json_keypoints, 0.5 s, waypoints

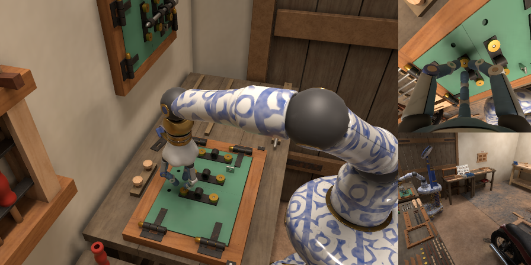R 512 72 880, 0 0 -100, -89 -45 0, 17, tips 0 -17 147, 14 8 147, -14 8 146. Base. Camera 273 645 1557, 24 -73 -64, -95 -30 -1
{"arm": {"points": [512.6, 72.8, 1000.3, 528.7, 80.7, 880.2, 495.6, 64.2, 880.4], "thumb": [0.0, -17.0, 146.7], "index": [14.0, 8.0, 146.8], "middle": [-14.2, 8.1, 146.5]}, "base": [0.0, 0.0, 0.000]}

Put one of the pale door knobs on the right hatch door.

{"arm": {"points": [561.4, 48.0, 1014.1, 572.7, 73.1, 894.0, 549.6, 21.9, 894.3], "thumb": [0.0, -26.0, 146.7], "index": [22.6, 13.1, 147.0], "middle": [-22.6, 13.1, 146.9]}, "base": [0.0, -0.1, 0.000]}
